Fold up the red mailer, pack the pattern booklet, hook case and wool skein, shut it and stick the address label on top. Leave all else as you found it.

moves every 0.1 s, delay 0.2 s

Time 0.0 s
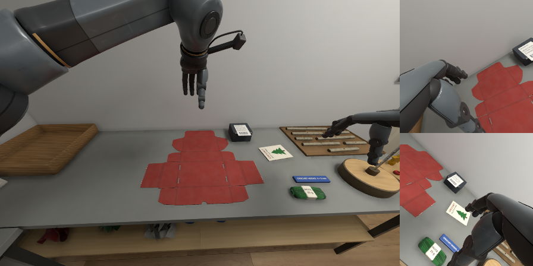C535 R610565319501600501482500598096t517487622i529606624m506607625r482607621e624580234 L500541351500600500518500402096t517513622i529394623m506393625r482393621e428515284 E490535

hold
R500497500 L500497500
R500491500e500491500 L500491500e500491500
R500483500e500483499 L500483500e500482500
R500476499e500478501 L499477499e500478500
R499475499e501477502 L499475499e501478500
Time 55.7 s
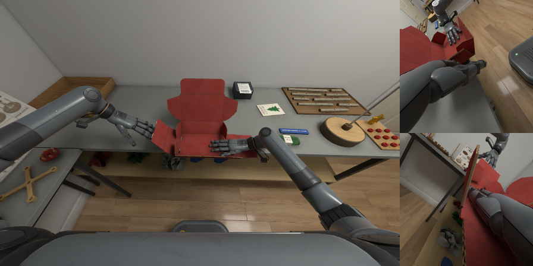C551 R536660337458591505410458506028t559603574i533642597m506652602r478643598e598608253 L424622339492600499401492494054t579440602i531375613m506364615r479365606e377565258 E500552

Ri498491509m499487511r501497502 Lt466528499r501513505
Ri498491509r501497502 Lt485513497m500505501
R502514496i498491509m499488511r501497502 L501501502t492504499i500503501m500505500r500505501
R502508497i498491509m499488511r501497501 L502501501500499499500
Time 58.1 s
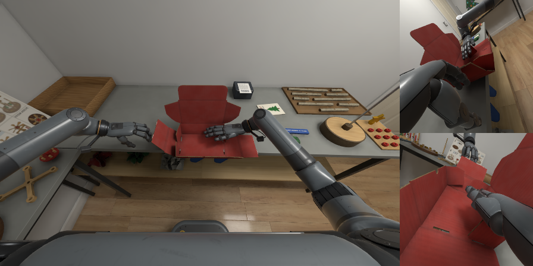C551 R530644344467594487407469518028t559603574i533642597m506653602r478644597e596603266 L434624333529595510410531470065t517494624i527413625m506411624r484410621e374566241 E500552

hold
hold
hold
hold
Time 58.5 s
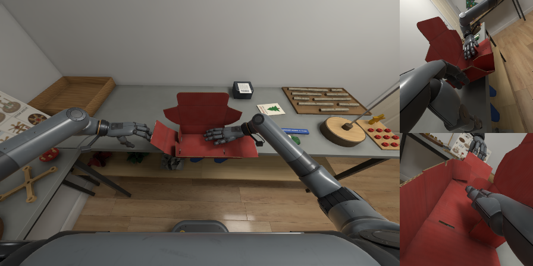C551 R530646343471596496405472515028t559603574i533642597m506653602r478644597e599603262 L434624333529595510410531470070t517496623i527410625m506410624r484410621e374566241 E500552

hold
L500500500
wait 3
R502506500498500497500
R504508500498500494500
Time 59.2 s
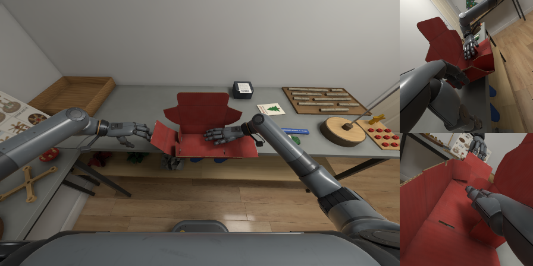C551 R530646343471596496405472515028t559603574i533642597m506653602r478644597e599603262 L434624332529595510410531470070t517496623i527410625m506410624r484410621e374566241 E500552

R506510500497499489500
R509510501497498484500r500499501
R510510501496498482500r500500501
R511510500496498482500
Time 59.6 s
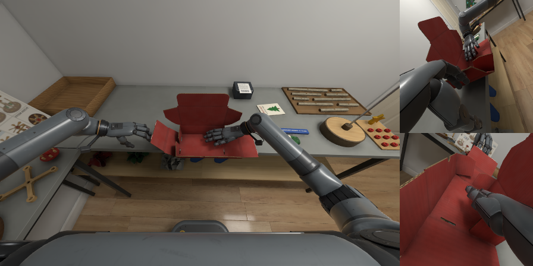C551 R532646343483598496402483514028t559603574i533642597m506653602r478644597e600602264 L434624333529595510410531470070t517496623i527410625m506410624r484410621e374566241 E500552

R510511500496499484500
R509511500495499487500
R508512499495499491500
R506514500495500495500r500500499
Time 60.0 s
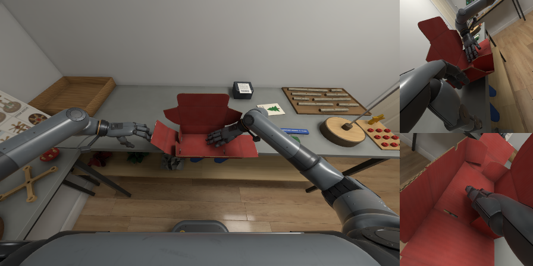C551 R536646344506600498401506511028t559603574i533642597m506653602r478644597e602598268 L434624333529595510410531470070t517496623i527410625m506410624r484410621e374566241 E500552

R505515499
R505515499
Rm500498503
hold
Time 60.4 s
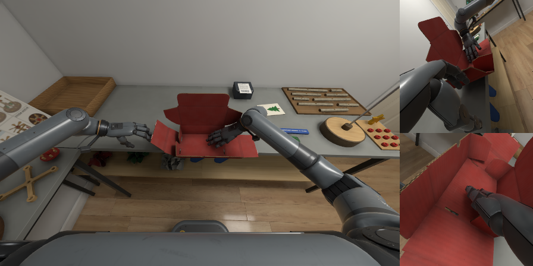C551 R537646344510600498401510511029t559603574i533642597m506654600r478644597e602597270 L434624333529595510410531470070t517496623i527410625m506410624r484410621e374566241 E500552

R505515499494501497500
Rm500497503
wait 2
R505516499 Le503515496
Rm500497504 Le506527492
L501502502e508530493
Rm500496504 Le510530495
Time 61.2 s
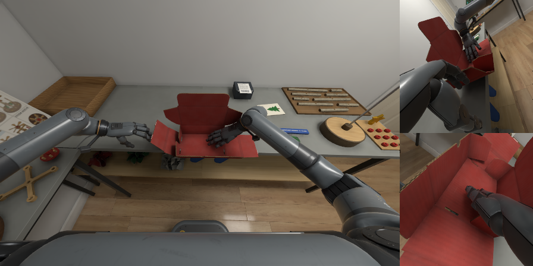C551 R537646344509600498401510510029t559603574i533642597m506654600r478644597e602597270 L434624333529595511410531470070t517496623i527410625m506410624r484410621e375569241 E500552

Rm500497504 Le512531495
Rm500496504 L506501501500498499500e510524492
L514501496500495497500e506513486
L523500495502491494500e504508481
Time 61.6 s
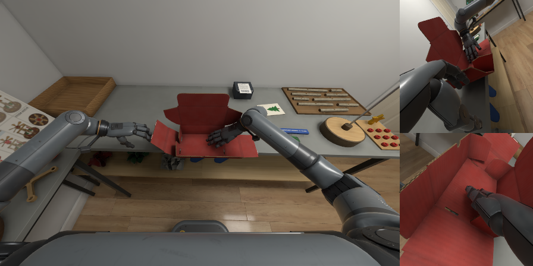C551 R537646344509600498401509510029t559603574i533642597m506654600r478644597e602597270 L434624333529595511410531470070t517496623i527410625m506410624r484410621e379582238 E500552

L532498495504488491500e505509477
Rm500496505 L537498495505487490500
L537498495505486491500
Rm500495505 L535500493504486493500
